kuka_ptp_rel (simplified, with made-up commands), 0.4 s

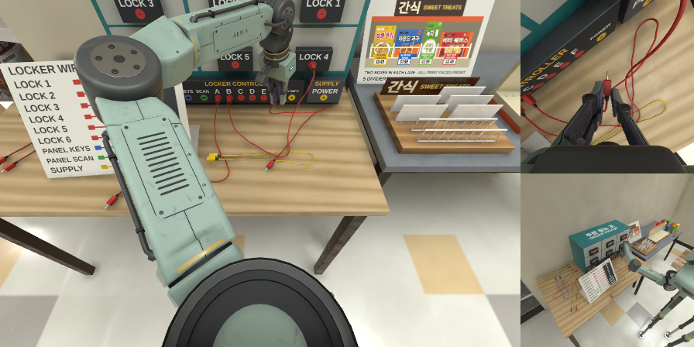R joints -38 109 98 81 -109 -74 -6, 852 -59 120, 17 -12 -98, -58 -82 0, 12. Torso joints 605. Base. Head 0 53. Camera 230 0 566, 60 0 -80, 0 -100 0

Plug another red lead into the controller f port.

PTP_REL {A1 4.65, A2 0.50, A3 4.89, A4 -3.82, A5 4.29, A6 1.87, A7 -28.22}
GRIP(0.0)
